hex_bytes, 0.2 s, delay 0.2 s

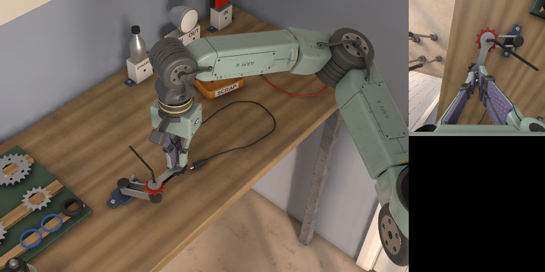R -54 841 739, 0 100 0, -90 0 43, 7. Camera 940, 0 72 69, 100 0 0

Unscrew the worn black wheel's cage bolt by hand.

80D823800805801280FF1
